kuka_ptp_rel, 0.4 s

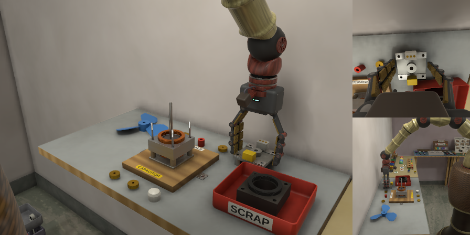R joints -3 51 28 58 0 43 -11, 749 35 30, 0 0 -100, 23 -97 0, 98. Torso joints 313. Camera 171 -415 422, 54 75 -38, 80 -59 -1

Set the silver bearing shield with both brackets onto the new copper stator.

PTP_REL {A1 0.02, A2 -0.06, A3 0.03, A4 0.05, A5 0.00, A6 -0.03, A7 -0.02}
GRIP(69.6)
